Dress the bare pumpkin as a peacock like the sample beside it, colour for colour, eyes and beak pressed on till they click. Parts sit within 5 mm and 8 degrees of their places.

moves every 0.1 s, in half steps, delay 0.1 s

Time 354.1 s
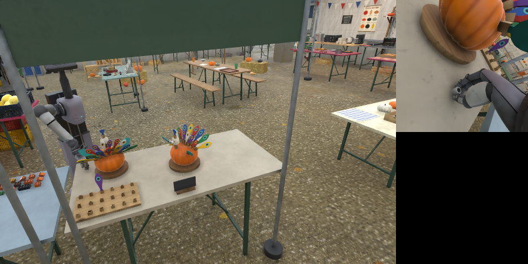C525 R282729601500600500571500430007t512531604i520552605m505548604r492534550e222623620

R501444517492494502500
R506426528484486506500
R516424538470476514500
R527428543459466519500i499492498r500501499
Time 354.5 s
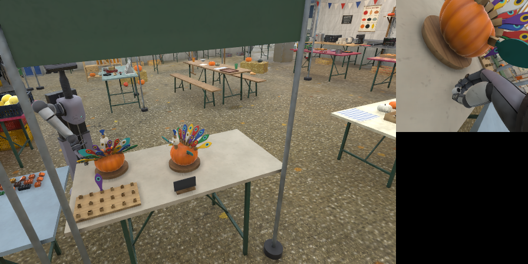C525 R282719604498600494575497433007t513531604i520552606m505548604r492535548e222616624

R535438546450460523500
R540444545447456523500
R542450546446454525500
R542450546446454525500
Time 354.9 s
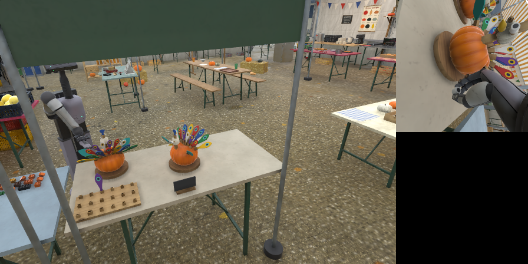C525 R289707611490591460591492459007t513531604i520552606m505548604r492536547e235603640

R541452547443454526500e558474596
R541454547443454526500
R540454545443454526500
R539454543445454524500e529490570
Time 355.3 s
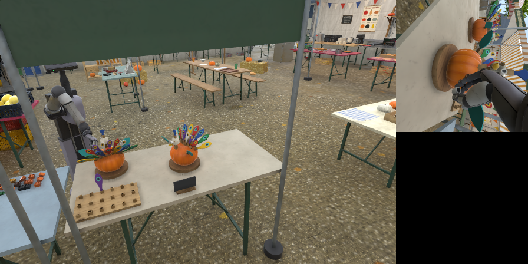C525 R296699618493571430599498487007t513531604i520552606m505548604r492536547e245599657

R539454543445452524500e516494546
R539456543445452524500i498491497m500500501r500501499e504496519
R538456541445454524500e498498503
R538456538445454524500e498498503
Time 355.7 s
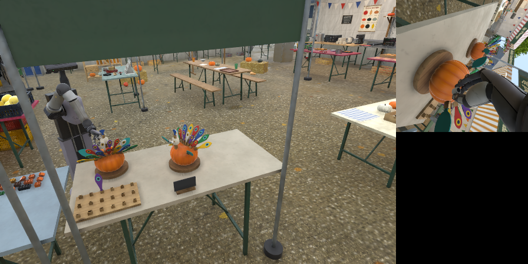C525 R303690624507544410598513514007t513531604i520552606m505548605r492536547e247598663

R538454538443454526500e498496503
R537456535443454526500e497494505
R539458527447456523500e496494502
R539462513454460521500e494496494
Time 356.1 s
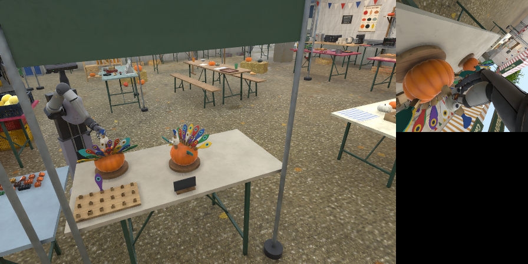C525 R311682630529515405588535532007t512530604i520552606m505548605r492537546e246597664

R540468492463468517500e491500480
R537476476472478511500e494506475
R529486469484486506500
R521492471
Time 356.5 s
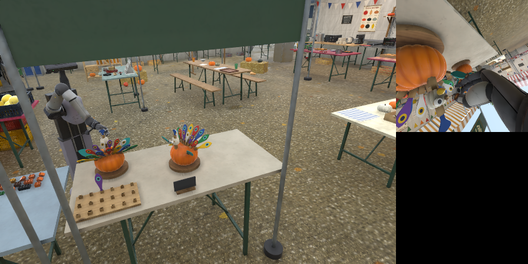C525 R318677627543501410579549538007t512530604i520552606m505548605r492537546e245598661

R513496480496498502500
R507498488
R504500493
R502500497
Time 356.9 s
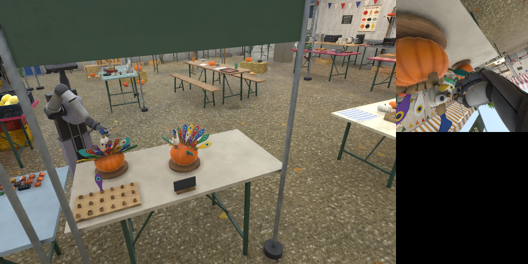C525 R319676624544500410578550538007t512530604i520552606m505548605r492537546e245598660

hold
hold
hold
R499496497502494508500
R500494493501488517500t501507498m500499499
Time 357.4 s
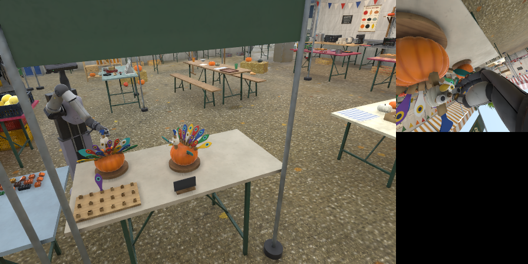C525 R320676624544500410577551538007t512530604i520552606m505548605r492537546e245598659

R500492488499484523500
R500494488500484526500
R501496491501488517500
hold
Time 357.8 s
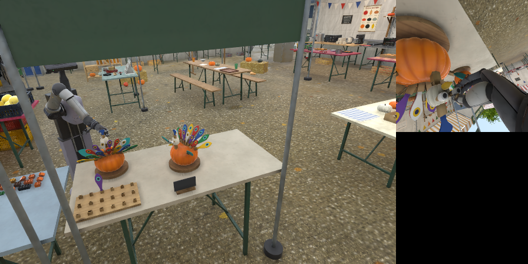C525 R320676622552507415566560545007t512530604i520552606m505547604r492537546e242596659

hold
hold
R501498503
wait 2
R502498504494508498500
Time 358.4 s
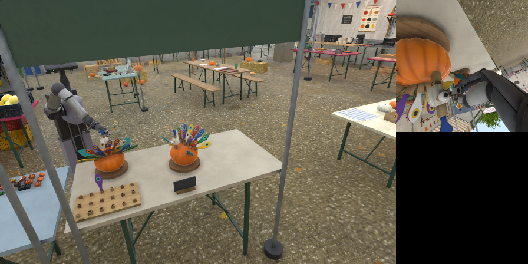C525 R320676622552508415565561546007t512530604i520552606m505547604r492537546e241595658

R505500503490516496500t503508497m500501500
R507500504490516496500
hold
R501498503
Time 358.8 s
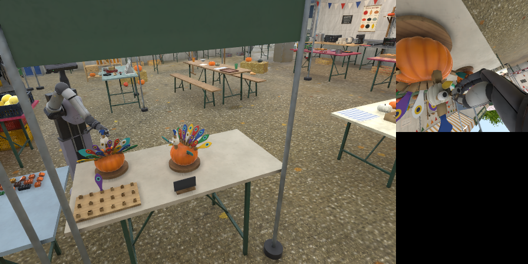C525 R321676622546503411569562538007t512530604i520552606m505548604r492537546e246596664

hold
hold
hold
hold
R500498500
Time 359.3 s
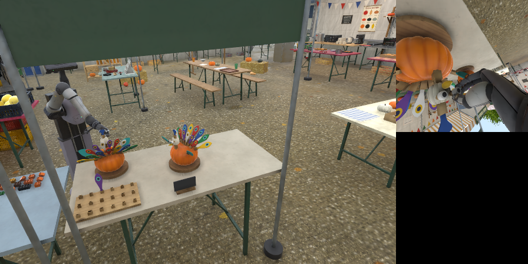C525 R321676622546503411569561537007t512530604i520552606m505548604r492537546e246596665

R498498499502498501500
R500498496
R504500493
R506500490
R506500490
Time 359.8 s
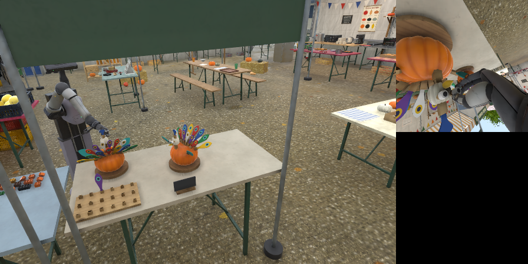C525 R321676621546504411569561539007t512530604i520552606m505548604r492537546e245597663

R506498490
R506498490
R509498489e500506486
R508500491
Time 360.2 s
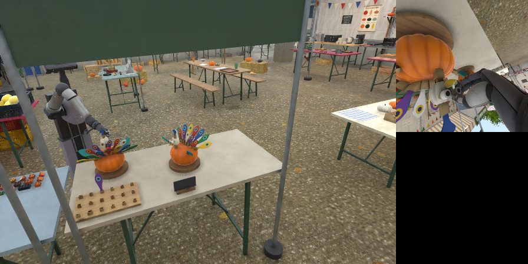C525 R322676619546504411569562539007t512530604i520552606m505548604r492537546e246597662

R507500493
hold
R502500497
hold
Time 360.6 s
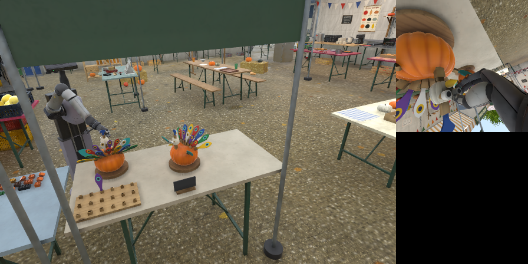C525 R323675618546504411569561539008t512530604i520551605m505548604r492537546e246598661

hold
hold
hold
hold
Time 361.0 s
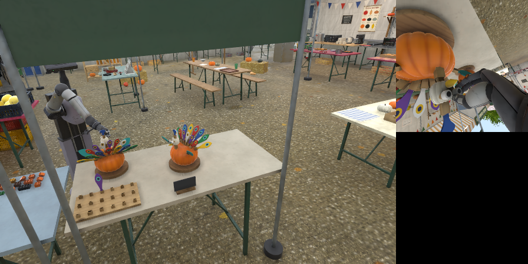C525 R323675618546504411569561539008t512529604i520551605m505549604r492537546e245598661

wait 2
Rt502505499i499495498
R500500500t500501500i500499500
Rt500499500i500501500m500501500
R499500502t500498500i500503500m500503500
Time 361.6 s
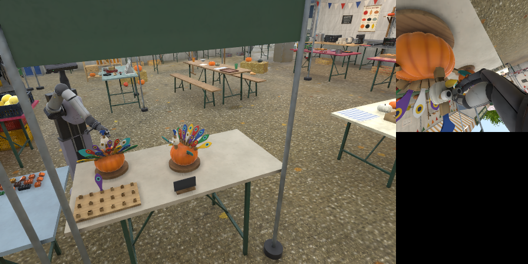C525 R323676618546504411569561539009t512528604i520552605m505549604r492537546e245598661

Rt500497500i500504500m500504500
R498498503t501495500i500505500m500506500r500500501
R498498506t501494500i500504500m500507501r500499504
R496498510i500503500r500499504
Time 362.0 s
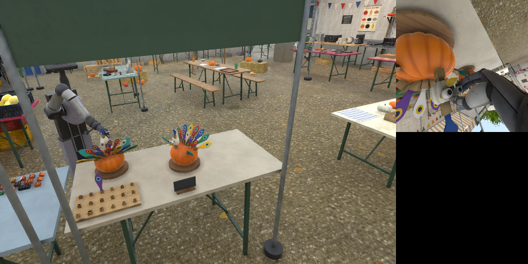C525 R323676618546504411569562539019t512524604i520556605m505554604r492536547e245598661

R488500519r500499504
R481498530r500499504
R467496548t500499500r500499504
R460490560r500499503
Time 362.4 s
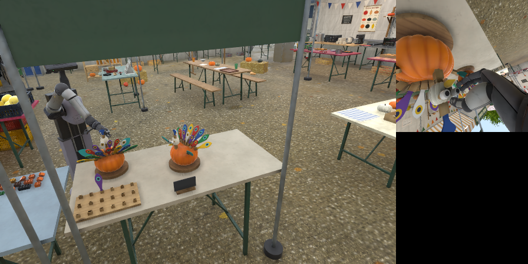C525 R321676620546504411569562539025t512521604i520558605m505558605r492535552e245597663

R461472558r500499502e471464538
R468452546e456460524
R482430529e443458511
R491422514
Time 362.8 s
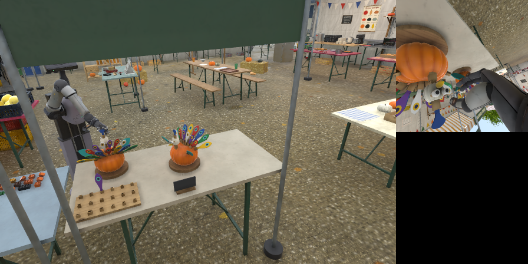C525 R315670631546504411569562539025t512521604i520558605m505558605r492534555e238589669

R497428505
R501446503
R501468503
hold
